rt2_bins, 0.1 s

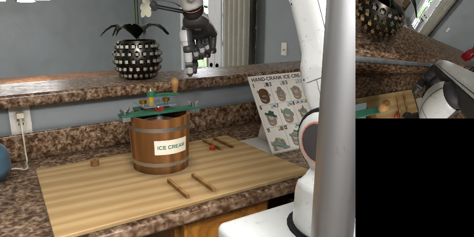R 709 -51 311, 1 0 -100, 76 -65 1, 32, tips 21 28 177, 22 99 178, 9 62 106, -14 57 94, -30 55 85. Base. Camera -346 516 430, 88 -42 -24, -44 -90 -3

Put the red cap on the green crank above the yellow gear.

0 127 122 120 127 128 140 205 128 128 128 128 125 128 128 128 127 128 128 128 128 128 128 128 128 128
